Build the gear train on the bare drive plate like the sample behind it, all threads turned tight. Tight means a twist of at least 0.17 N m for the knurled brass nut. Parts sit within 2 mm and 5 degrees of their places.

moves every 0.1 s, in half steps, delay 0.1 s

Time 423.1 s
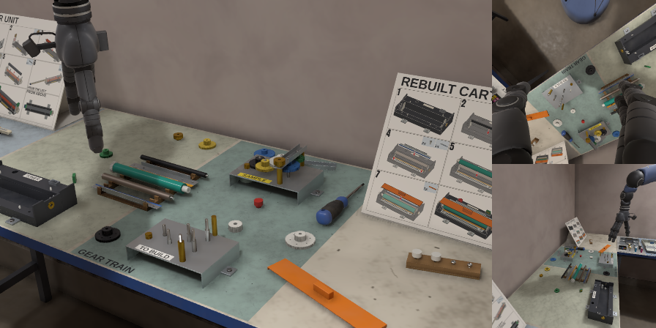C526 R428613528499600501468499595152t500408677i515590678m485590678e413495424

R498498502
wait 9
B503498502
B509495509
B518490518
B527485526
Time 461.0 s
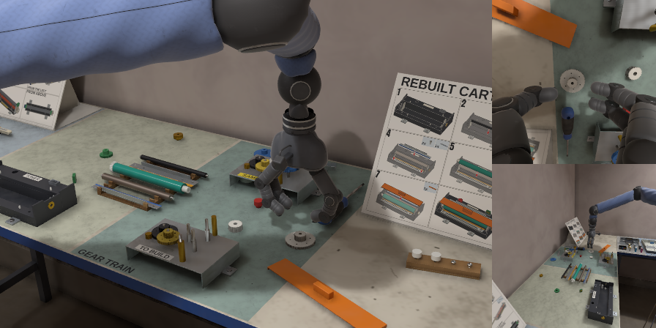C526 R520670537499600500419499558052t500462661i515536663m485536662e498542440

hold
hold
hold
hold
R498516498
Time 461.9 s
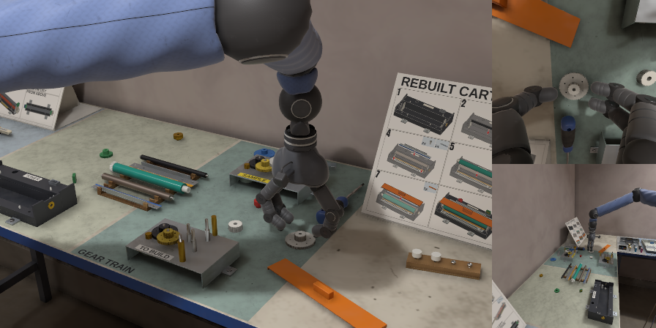C526 R520678537499600500419500558052t500462661i515536663m485536662e498547441

R496514500502500498500
hold
R498498500
hold
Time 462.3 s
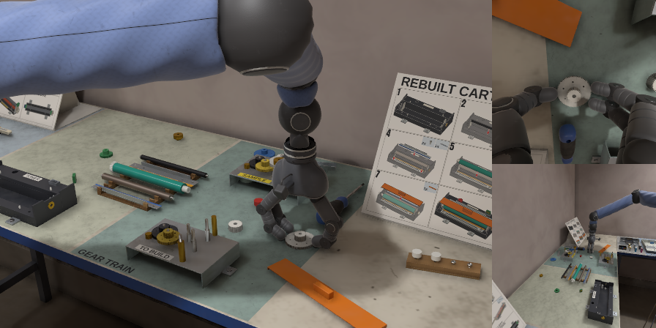C526 R520684536500600501419500558052t500462661i515536663m485536662e499549441

hold
R498498502t500506497i500496497m500496497
R498500502i500495497m500495497
Rt500505498m500495498
R496500500t500498501i500501500m500499500
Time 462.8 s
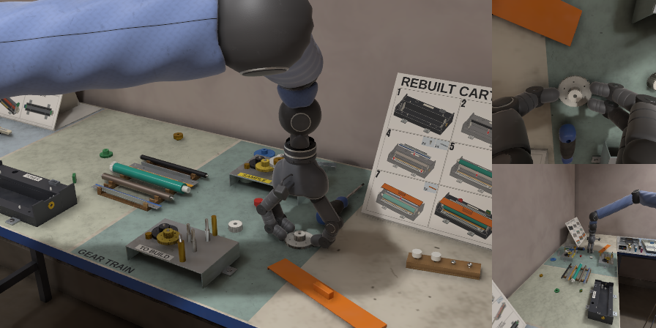C526 R520684537500600501418500558046t500466659i515534661m485533660e499550441

Rt500501500i500498499m500497499
R498500500t500503500i500497499m500496499
Rt500502500i500499500m500498499e501500508
Rt500503499i500498499m500497499
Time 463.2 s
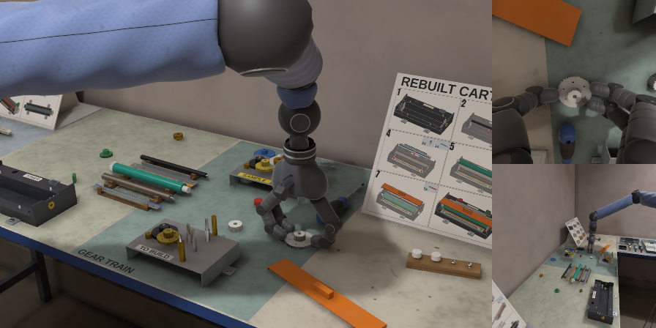C526 R520684537500600501418500558046t500465659i515534660m485533660e499550441

Ri500497499m500496499
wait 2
Rt500504499i500496499m500495499
hold
Rt500505498
hold
Rt500506498i500495498m500494498
hold
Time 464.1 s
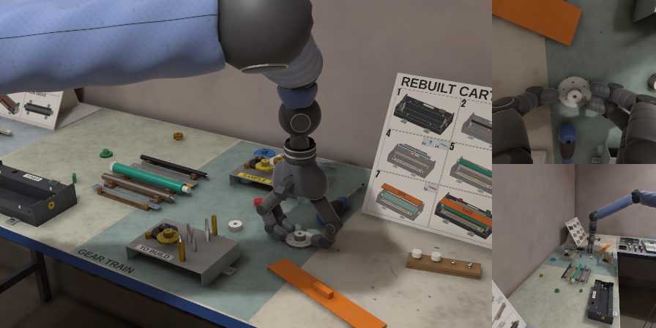C526 R520684537500600501418500558046t500465659i515534660m485533660e499549442

R498496500t500507498i500494498m500493498
R496480500
R496460500
R498436500498500500500t500508497i500493498m500492497
R496418500e493460493
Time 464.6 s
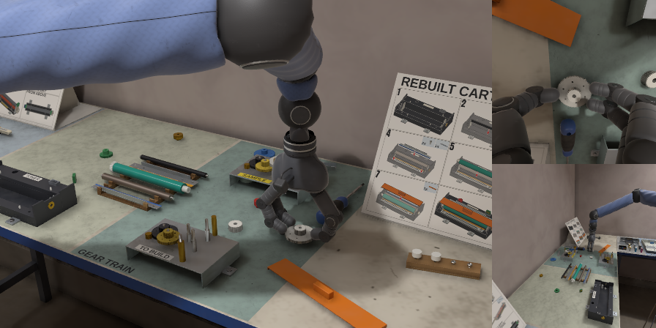C526 R520681537500600501418500558045t500465659i515533660m485532660e499547441

R496402502e491452491
R490398497498504500500e491456489
R464414495498522500500e492466481
R439442490500542502500e494486477
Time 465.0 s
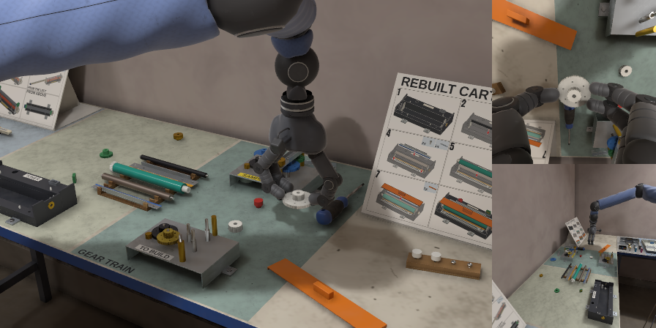C526 R519661537500600500419500559045t500465659i515533660m485532660e497537437

R419466488500556502500e496498476
R411482486500564500500e494486483
R407494485500566502500e493480489
R405496485500568502500e497494490
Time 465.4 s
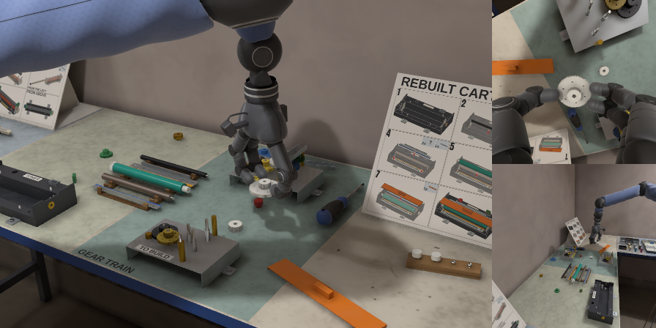C526 R504653534501600500448500585045t500465659i515533660m485532660e495533432

R403498485500568502500e499506490
R407502485500566502500e501510492
R409504485500566502500
R415510486500566502500
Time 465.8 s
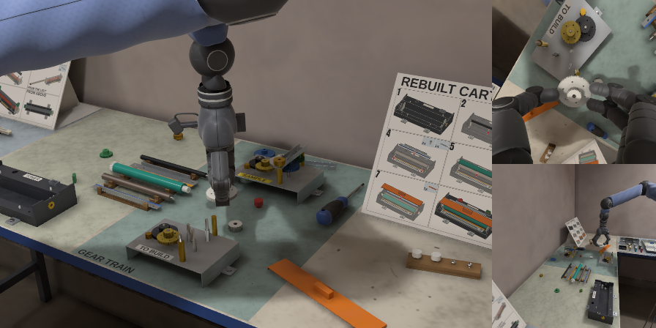C526 R484653531501600500496500600045t500465659i515533660m485532660e494532430

R429522489500564502500
R446530493500556502500e508526505
R466536497500534502500e508524505
R484536499500514502500e506524503
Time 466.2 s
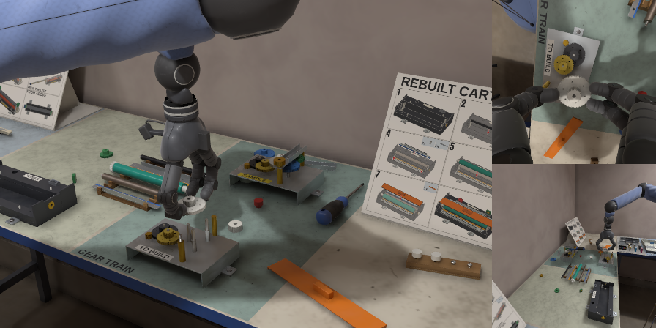C526 R469658529501600500542500591045t500465659i515533660m485532660e496536432

R492530499
R498518500
R498506500
hold
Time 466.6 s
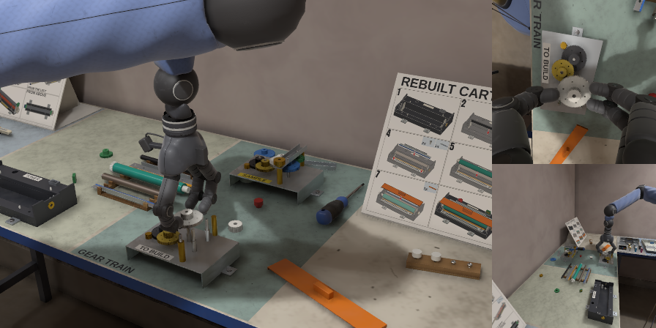C526 R467664528500600499548501588045t500465659i515533660m485532660e497540434

hold
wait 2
R498500500
R496506496
R496508496
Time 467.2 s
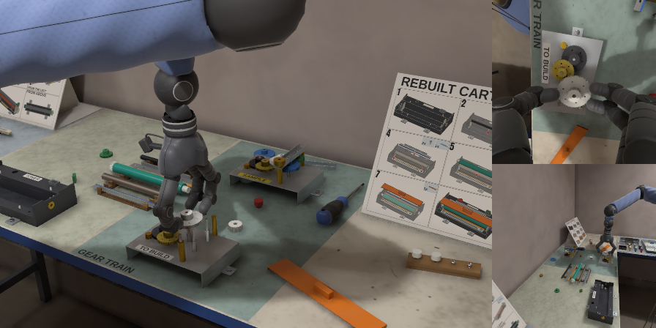C526 R467665528500600500548500588045t500465659i515533660m485532660e497540434

R498506498
hold
hold
R498502502500502500500
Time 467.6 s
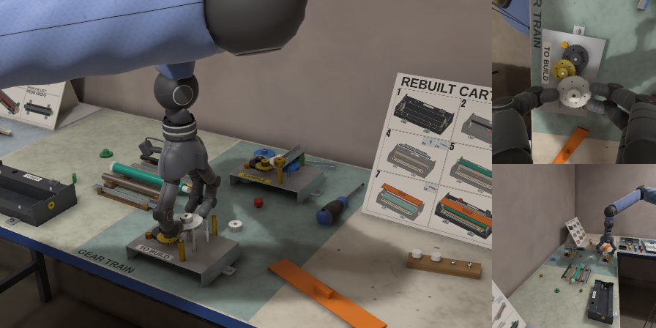C526 R467666528500600500548500588045t500465659i515533660m485532660e497541433

R498500502
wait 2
R496500500
hold
R498498498
hold
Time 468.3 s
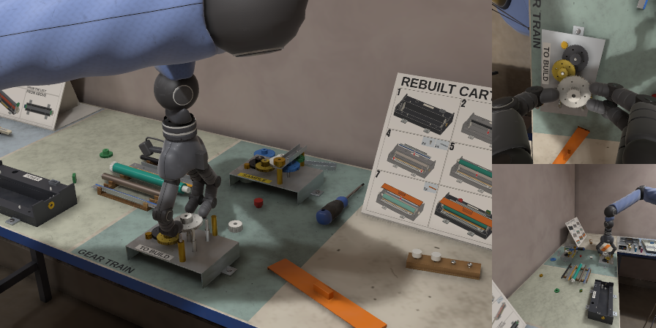C526 R467666528500600500548500588045t500465659i515533660m485532660e497541433

R500500500
R500500502
R498500502
hold
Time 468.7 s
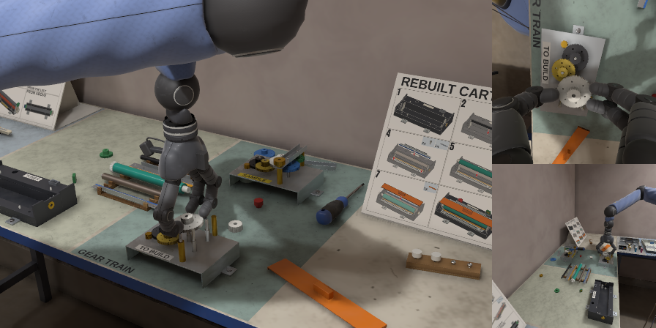C526 R467666528499600500548500588045t500465659i515533660m485532660e497542433

hold
R496496500
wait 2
R496498500
R496502500
R496506500
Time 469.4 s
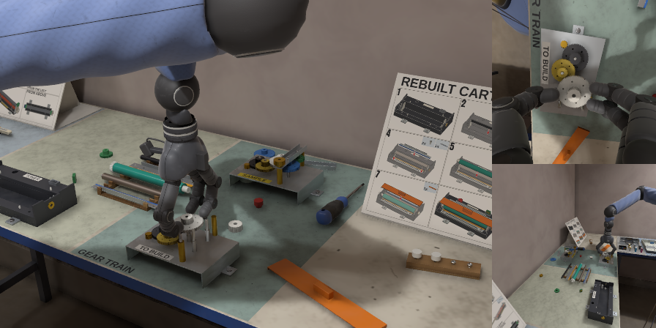C526 R467667528500600500548500588045t500465659i515533660m485532660e497542433

R496508500
R496508500
R496508500
R496508500
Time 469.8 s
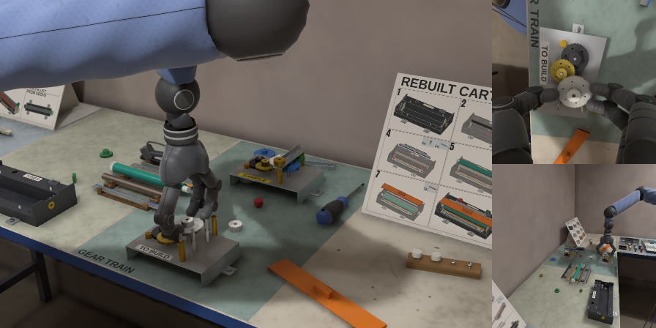C526 R467669528500600500548500588045t500465659i515533660m485532660e497543433

R494508499
R494508499
R496506500
R496502500
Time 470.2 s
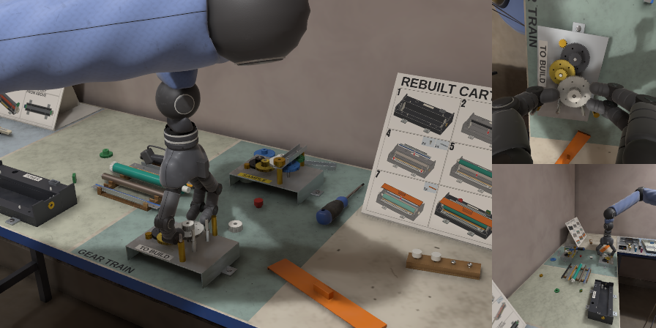C526 R467671528499600500548501588045t500465659i515534660m485532660e497544434

R496500500
R496500500
R496502500
hold
R498498500
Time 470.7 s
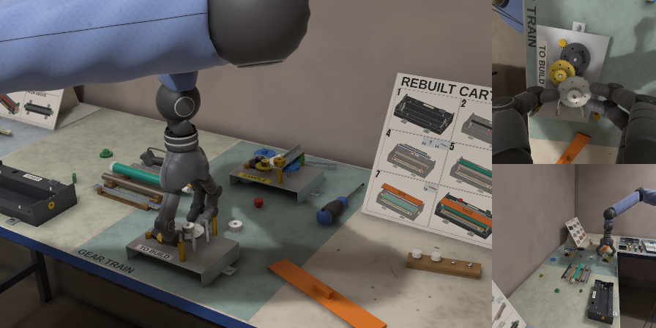C526 R467671528499600500548501588045t500465659i515534660m485533660e497545434

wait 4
Rt500507498i500494498m500493498
Rt500503499i500497499m500497499
Rt500500501i500501500m500501500
Rt500498503i500502501m500502500
hold
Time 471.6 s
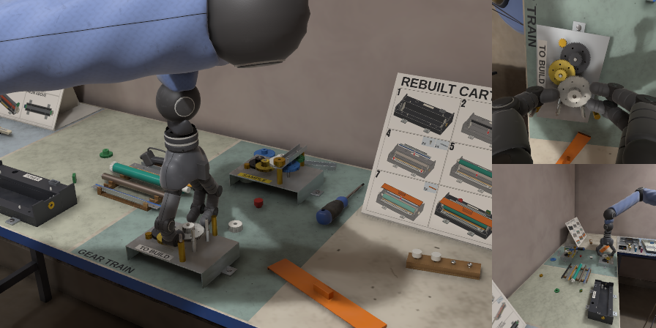C526 R467671528499600500548501588046t500465659i515534660m485533660e497545434

hold
R498474502t500501499i500498499m500498500
R496450504t500505497i500495499m500495500
R491428509500498500500m500495500
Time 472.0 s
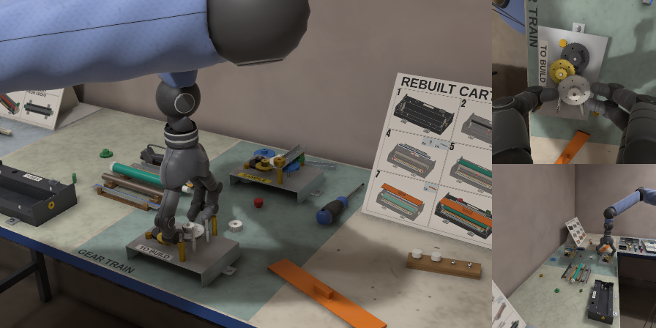C526 R467668528500600500548500588047t500464661i515534661m485533660e497544433

R484420523500494500500i500495500m500495500e491446511
R471434552500486498500t500502500i500499500m500499500e490422559
R457460578498478498500t500505499i500498499m500498499e495436598
R447482595498474500500t500503500i500497500m500498500e500468610
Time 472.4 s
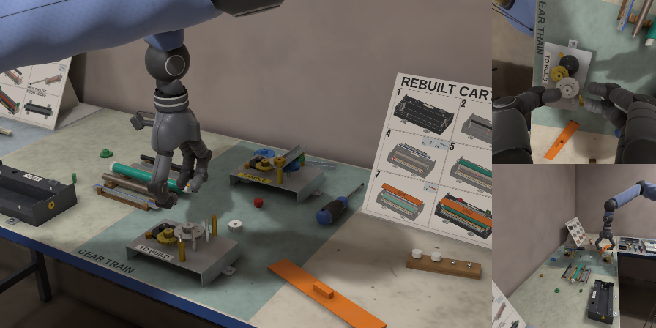C526 R463654536501600501541499591038t500469659i515530660m485528660e495532439

R445494597500472502500t500501499i500498499m500498499e498490610
R447498595500472500500t500504498i500495499m500495499e494492612
R445496595500470500500t500500499i500499500m500499500e490496612
R445496597502472500500t500503499i500497499m500498499e484500607
